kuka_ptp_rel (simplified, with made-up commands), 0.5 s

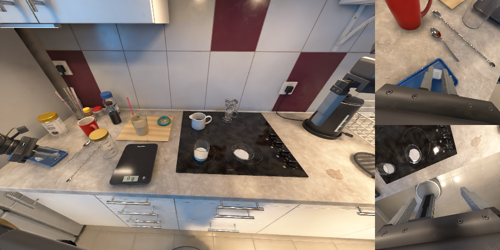R joints 161 31 -130 110 -78 55 153, 409 -287 350, 0 0 -100, 0 -100 0, 110. L joints -30 99 -5 57 -41 62 -148, 386 724 23, 42 -49 -77, -76 -65 0, 21. Torso joints 713. Base. Head 11 39. Camera 134 17 515, 76 15 -63, 19 -98 0

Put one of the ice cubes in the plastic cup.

R: PTP_REL {A1 0.04, A2 0.10, A3 -0.04, A4 0.06, A5 -0.01, A6 -0.03, A7 -0.04}
L: PTP_REL {A1 6.34, A2 1.17, A3 -2.98, A4 0.54, A5 -5.40, A6 -0.11, A7 -2.35}
L: GRIP(15.1)
